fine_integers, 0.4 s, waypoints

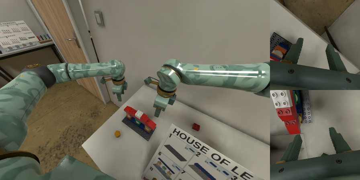R 443 -7 921, 0 0 -100, 99 -16 0, 62. L 508 235 855, 1 0 -100, 99 16 1, 52. Base. Camera 174 26 1301, 66 23 -71, 32 -95 0
44286,-708,92111,-23880,-20405,-34,6158,50847,23543,85463,20322,23901,82,5158,0,0,0

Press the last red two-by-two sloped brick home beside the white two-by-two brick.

44264,-665,92115,-23889,-20413,-19,6158,50812,23559,85455,20319,23892,70,5158,-533,146,2146
